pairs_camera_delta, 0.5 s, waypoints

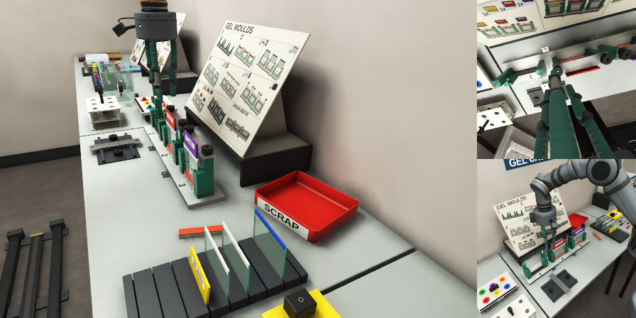R -207 -183 819, -2 88 47, 83 28 -49, 40. Base. Camera 399, 2 -88 -47

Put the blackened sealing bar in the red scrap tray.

position x=-51 y=+14 z=+98 rotation rx=+0.3 ry=+1.2 rz=+0.5 | base forward=+0 left=+0 turn_left=+0.0
